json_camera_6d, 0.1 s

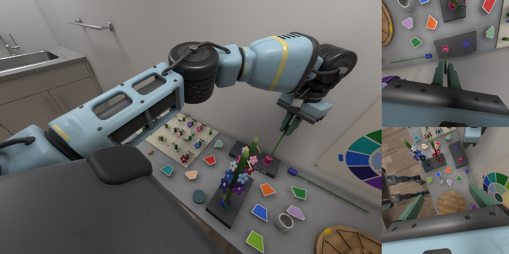R 366 30 167, -29 47 83, 71 -48 52, 110. L 311 9 470, 0 74 67, -47 -59 66, 11. Base. Head 44 42. Camera 522, 0 -74 -67
{"right": {"position": [0.366, 0.030, 0.167], "rotation": [-0.646, -0.739, 0.190, 0.705, -0.483, 0.519], "gripper": 0.110}, "left": {"position": [0.311, 0.009, 0.470], "rotation": [-0.884, 0.316, -0.343, -0.467, -0.593, 0.656], "gripper": 0.011}, "base": [0.000, 0.000, 0.000], "head": [0.774, 0.736]}

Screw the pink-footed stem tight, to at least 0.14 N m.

{"right": {"position": [0.367, 0.030, 0.167], "rotation": [-0.646, -0.739, 0.190, 0.705, -0.483, 0.519], "gripper": 0.110}, "left": {"position": [0.311, 0.010, 0.470], "rotation": [-0.925, 0.252, -0.284, -0.380, -0.623, 0.683], "gripper": 0.019}, "base": [0.000, 0.000, 0.000], "head": [0.774, 0.736]}
